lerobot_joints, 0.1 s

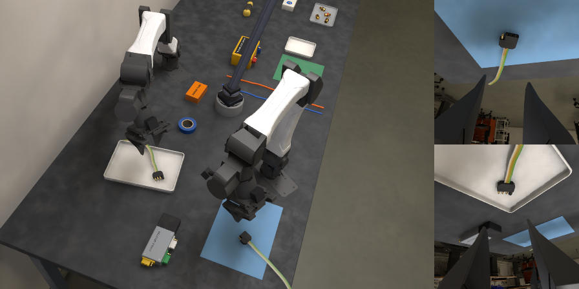R joints 46 42 50 68 68 -45, 381 83 916, -4 50 -87, -100 -9 0, 50. L joints -16 -8 114 70 118 79, 284 409 913, -6 48 -88, -99 -11 1, 50. Camera 722 737 1861, -43 -46 -78, -80 60 9
{"right_j1.pos": 46.1, "right_j2.pos": 41.6, "right_j3.pos": 50.2, "right_j4.pos": 67.6, "right_j5.pos": 68.0, "right_j6.pos": -45.1, "right_grip.pos": 66, "left_j1.pos": -15.9, "left_j2.pos": -8.3, "left_j3.pos": 114.1, "left_j4.pos": 69.7, "left_j5.pos": 118.5, "left_j6.pos": 79.4, "left_grip.pos": 66}

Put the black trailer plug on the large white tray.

{"right_j1.pos": 46.1, "right_j2.pos": 41.3, "right_j3.pos": 51.3, "right_j4.pos": 67.6, "right_j5.pos": 68.0, "right_j6.pos": -45.4, "right_grip.pos": 66, "left_j1.pos": -15.9, "left_j2.pos": -8.3, "left_j3.pos": 114.1, "left_j4.pos": 69.7, "left_j5.pos": 118.5, "left_j6.pos": 79.4, "left_grip.pos": 66}
